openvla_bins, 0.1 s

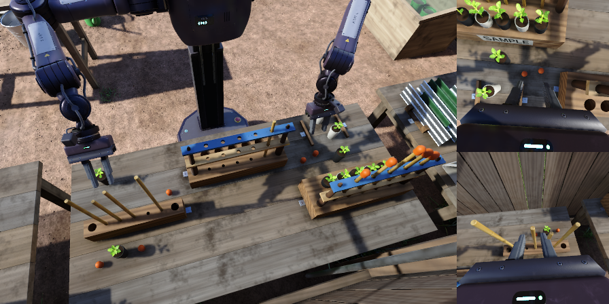R -349 81 721, 18 94 30, -97 23 -13, 31. L 357 -91 1029, 8 74 67, -96 23 -13, 41. Base. Camera 1780, 1 -47 -88

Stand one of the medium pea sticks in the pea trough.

129 135 131 128 128 128 73 128 128 128 128 128 128 96 128 128 128
